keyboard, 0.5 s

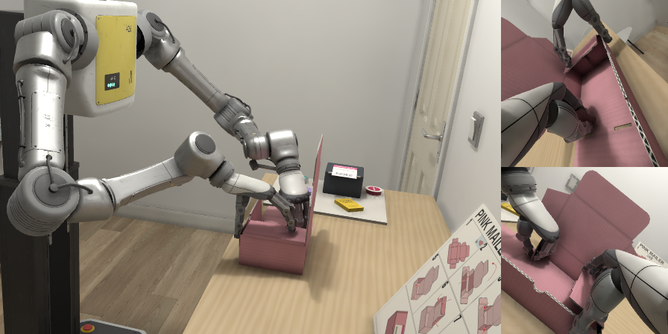R 75 480 1091, 29 96 -3, 95 -29 -8, 104, tips 9 -11 133, 27 114 134, 6 114 135, -11 113 131. L 161 539 1235, 21 97 -6, -16 10 98, 0, tips 18 -45 133, 24 -58 136, 7 -58 135, -11 -57 131. Base. Camera 559, 3 30 95, 100 -9 0

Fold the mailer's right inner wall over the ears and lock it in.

R> d2 f6 w4 q4 j4 index -2 -1 0
